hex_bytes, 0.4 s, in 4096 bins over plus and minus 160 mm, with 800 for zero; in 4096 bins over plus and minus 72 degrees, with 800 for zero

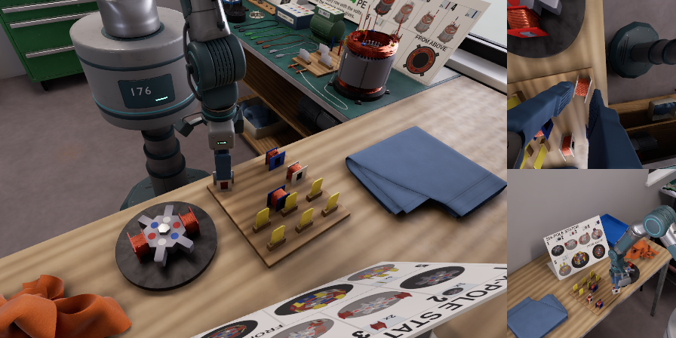R -55 473 490, -1 99 12, -14 -12 98, 31. Camera 1358, 2 71 70, 100 -3 0

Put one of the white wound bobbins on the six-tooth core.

8087DB9247FB810801A78
